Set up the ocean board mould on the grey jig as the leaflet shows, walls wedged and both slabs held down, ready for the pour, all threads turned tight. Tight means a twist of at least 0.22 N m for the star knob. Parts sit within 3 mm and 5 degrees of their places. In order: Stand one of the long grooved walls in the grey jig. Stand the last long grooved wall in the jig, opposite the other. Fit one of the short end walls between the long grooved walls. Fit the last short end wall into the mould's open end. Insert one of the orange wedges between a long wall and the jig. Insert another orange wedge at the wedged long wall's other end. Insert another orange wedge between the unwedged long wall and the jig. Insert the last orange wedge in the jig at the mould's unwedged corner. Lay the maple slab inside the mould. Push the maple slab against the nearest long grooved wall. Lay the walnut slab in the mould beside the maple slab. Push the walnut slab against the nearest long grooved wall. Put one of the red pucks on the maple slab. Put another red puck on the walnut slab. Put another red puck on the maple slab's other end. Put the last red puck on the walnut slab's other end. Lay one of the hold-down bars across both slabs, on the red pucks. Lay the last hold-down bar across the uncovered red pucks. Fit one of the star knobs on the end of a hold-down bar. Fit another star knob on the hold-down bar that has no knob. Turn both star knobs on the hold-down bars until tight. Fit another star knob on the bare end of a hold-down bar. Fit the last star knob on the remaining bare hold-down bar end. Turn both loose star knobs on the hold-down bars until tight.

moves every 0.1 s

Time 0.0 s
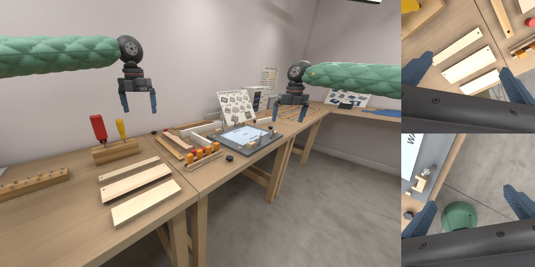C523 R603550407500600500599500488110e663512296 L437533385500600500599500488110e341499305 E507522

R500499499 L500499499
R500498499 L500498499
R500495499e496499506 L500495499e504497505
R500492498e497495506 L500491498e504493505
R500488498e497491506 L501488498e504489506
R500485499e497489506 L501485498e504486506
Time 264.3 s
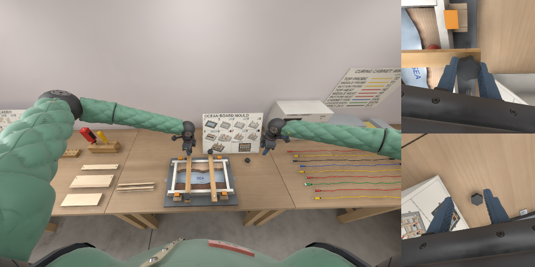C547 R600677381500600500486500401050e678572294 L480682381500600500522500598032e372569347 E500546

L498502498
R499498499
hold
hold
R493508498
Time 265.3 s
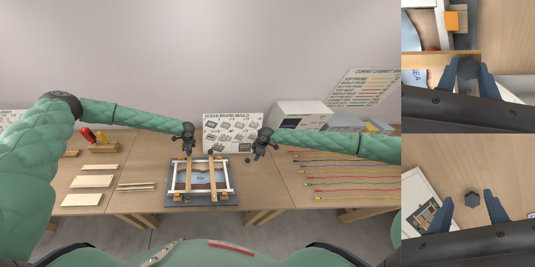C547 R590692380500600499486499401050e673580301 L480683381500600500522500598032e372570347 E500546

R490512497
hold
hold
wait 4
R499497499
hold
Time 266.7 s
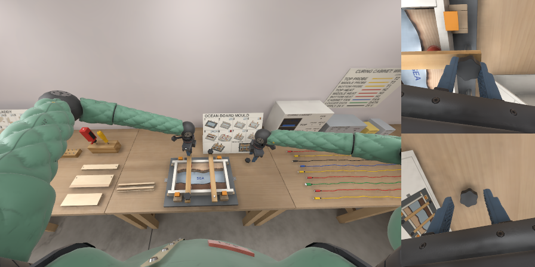C547 R587695380499600500507500400050e671581304 L480683381500600500522500598032e372570347 E500546

R490501501500468499500
R491504501500467499500
R491507500500467500500
R493512500500471500500e488504515
R494516499500475500500e487505516
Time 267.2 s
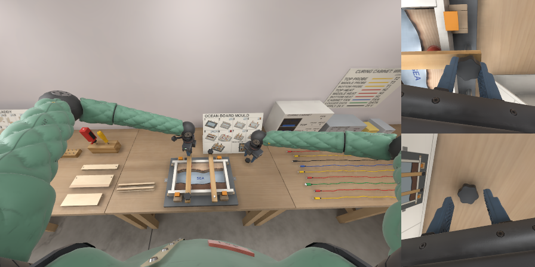C547 R583701381500600500560500420050e667582309 L480683381500600500522500598032e372570347 E500546

R497520498500486500500
R498521498500495500460
R499513498500499500460
R499503499500500500460
R500498499501501500460
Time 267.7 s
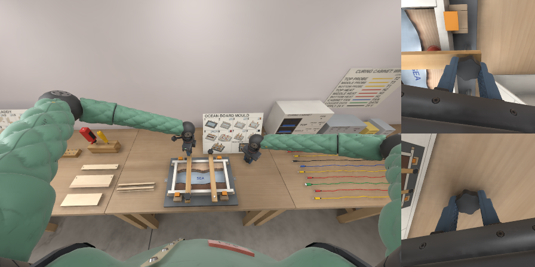C547 R582708381500600500567500426032e665584311 L480683380500600500522500598032e372570347 E500546

hold
hold
hold
hold
R496487496500497500500
R492476491500492500500
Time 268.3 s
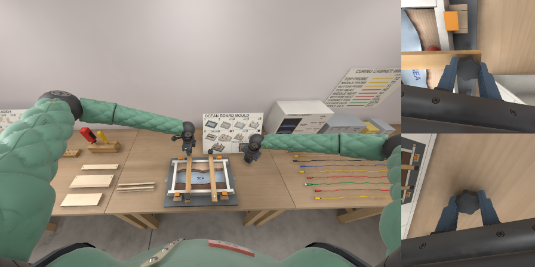C547 R581704380499600500569501427032e665584311 L480683380500600500522500598032e372570347 E500546

R482472481500482499500
R471476470500471499500
R466478465500466500500e494491511
R464480463499464500500
R465481463499464500500
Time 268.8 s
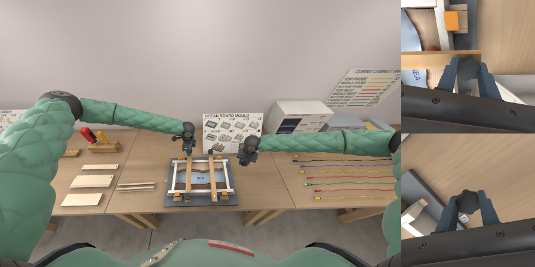C547 R566693364500600500597500475032e666578312 L480683381500600500522500598032e372570347 E500546

R464482462499464500500
R465481462500464500500
R464481462500464500500e484494521
R464483462500464500500e480495524
R464483463499464500500e479495525
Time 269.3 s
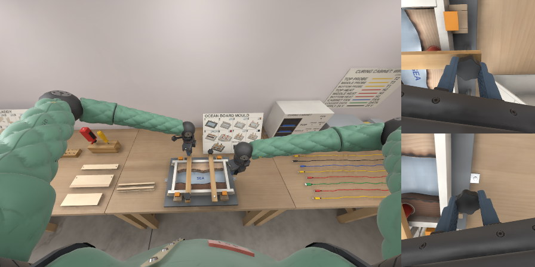C547 R550685346500600501594500533032e661575320 L480683381500600500522500598032e372570347 E500546

R464484462499464500500e476495527
R465484463500464500500
R465485462500464500500
R465485462500464499500
R464489462500464500500
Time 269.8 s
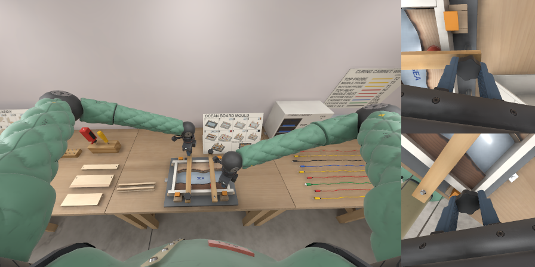C547 R530677325500600500547500588032e647573334 L480683381500600500522500598032e373570347 E500546

R464495463500464500500
R468504466500468500500e454502532
R473510472500473499500e456505528
R484508482500484500500
R494503492500494500500
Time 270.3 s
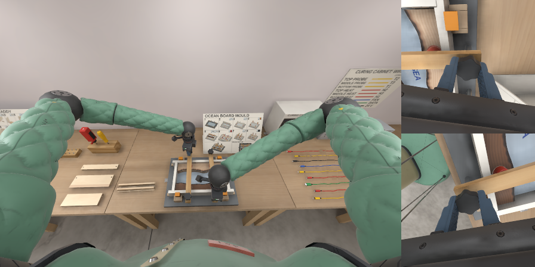C547 R518679312500600500505500600032e627575348 L481683380500600500522500598032e374570347 E500546

hold
hold
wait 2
R500499499
hold
hold
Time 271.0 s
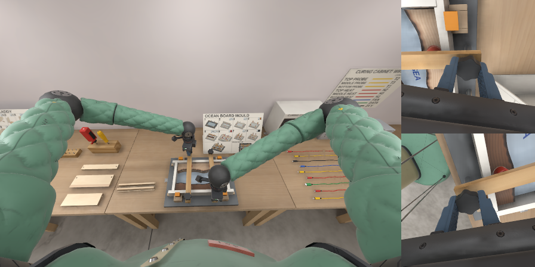C547 R518680312500600500504500600032e626576348 L481683380500600500522500598032e373570347 E500546

R500502499
R500504499
R500505499
R500505499
R500505499
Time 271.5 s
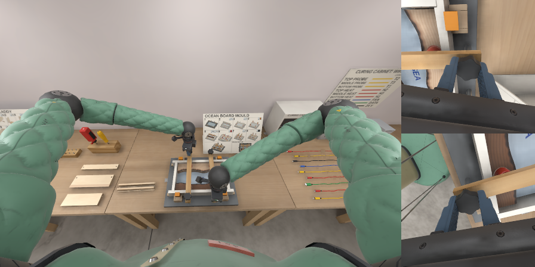C547 R518682312500600500504500600032e626577347 L481683380500600500522500598032e373570347 E500546

R500504499
R500502499
hold
hold
R500502499499523500500 L500498498500523500500e506496504
R500502499499546500500 L500498497500547500500
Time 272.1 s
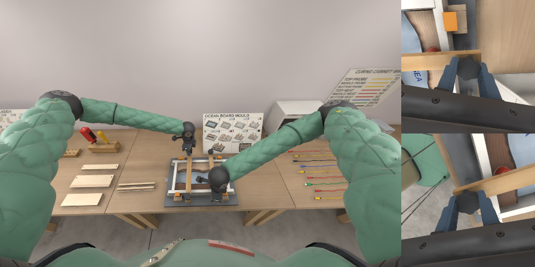C547 R518683312500600500516500599032e628580346 L481683381500600500533500594032e374569348 E500546

R501502499500557500500 L500499497500558500500e510487507
R501502499500559501500 L499499497500559500500
R501502500500558501500 L498499497500558500500e510490506
R501502500500558500500 L498499497500558500500
R501502499500559500500 L497499497500559500500e508490505
